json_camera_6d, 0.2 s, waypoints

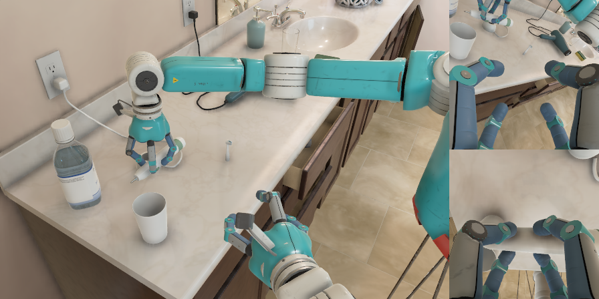R -163 28 847, -4 81 58, 98 -9 19, 31, tips 0 -20 122, 22 0 122, 0 24 122, -24 0 123. L 50 105 559, -24 -33 91, 10 -94 -32, 61, tips 0 37 123, 37 0 123, 0 -37 123, -37 0 123. Camera 691, -1 -77 -63
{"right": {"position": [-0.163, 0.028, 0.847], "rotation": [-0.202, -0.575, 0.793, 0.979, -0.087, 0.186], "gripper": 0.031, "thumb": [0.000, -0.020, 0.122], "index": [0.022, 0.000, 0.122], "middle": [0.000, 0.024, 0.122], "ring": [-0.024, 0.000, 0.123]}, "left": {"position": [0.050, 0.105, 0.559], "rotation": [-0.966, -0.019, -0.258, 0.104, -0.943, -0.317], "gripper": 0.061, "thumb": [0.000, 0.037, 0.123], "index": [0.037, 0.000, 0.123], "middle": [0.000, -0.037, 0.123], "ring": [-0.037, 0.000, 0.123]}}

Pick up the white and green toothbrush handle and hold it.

{"right": {"position": [-0.157, 0.004, 0.819], "rotation": [-0.098, -0.560, 0.823, 0.993, -0.001, 0.118], "gripper": 0.016, "thumb": [0.000, 0.008, 0.103], "index": [-0.015, 0.000, 0.094], "middle": [0.000, -0.015, 0.093], "ring": [0.016, 0.000, 0.093]}, "left": {"position": [0.045, 0.093, 0.564], "rotation": [-0.939, 0.008, -0.342, 0.151, -0.887, -0.436], "gripper": 0.061, "thumb": [0.000, 0.038, 0.123], "index": [0.037, 0.000, 0.123], "middle": [0.000, -0.037, 0.123], "ring": [-0.037, 0.000, 0.123]}}
